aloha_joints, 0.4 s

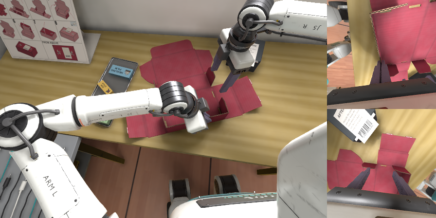R joints 112 17 -113 78 -61 76 136, 511 -54 101, -2 10 -99, -99 -13 1, 84. L joints 102 38 -104 122 -85 53 0, 377 9 61, 7 -45 -89, 99 13 0, 2. Torso joints 268. Base. Camera 185 133 643, 39 4 -92, -8 -99 -8
[1.787, 0.656, -1.811, 2.123, -1.486, 0.919, 0.005, 0.02, 1.963, 0.292, -1.966, 1.362, -1.062, 1.329, 2.381, 0.66, 0.268, 0.000, 0.000, 0.000]

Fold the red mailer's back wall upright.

[1.776, 0.650, -1.816, 2.112, -1.485, 0.916, -0.011, 0.00, 1.818, 0.160, -1.974, 1.044, -1.088, 1.329, 2.207, 0.66, 0.268, 0.000, 0.000, 0.000]
